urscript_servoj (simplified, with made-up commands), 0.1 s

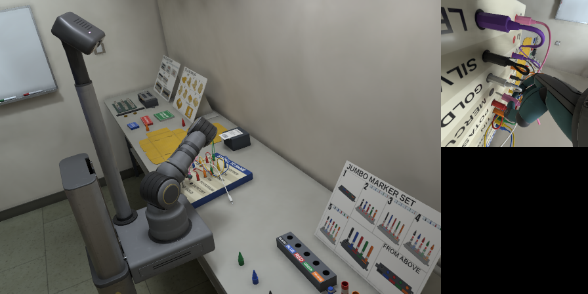R joints -24 65 52 119 24 -67 -117, 285 434 83, 81 7 -59, -8 100 0, 2, tips 15 28 91, 16 47 92, 5 38 53. Torso joints 586. Base. Camera -123 -1073 981, 32 84 -45, 90 -42 -14
servoj([-0.4130, 1.1399, 0.9008, 2.0834, 0.4164, -1.1654, -2.0448])
rq_move(249)
set_thumb([0.015, 0.028, 0.091])
set_index([0.016, 0.047, 0.092])
set_middle([0.005, 0.038, 0.053])
set_torso([0.586])
set_base([0.000, 0.000, 0.0000])

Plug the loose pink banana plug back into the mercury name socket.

servoj([-0.4128, 1.1460, 0.8944, 2.0829, 0.4071, -1.1664, -2.0399])
rq_move(253)
set_thumb([0.017, 0.044, 0.082])
set_index([0.019, 0.032, 0.082])
set_middle([0.005, 0.037, 0.054])
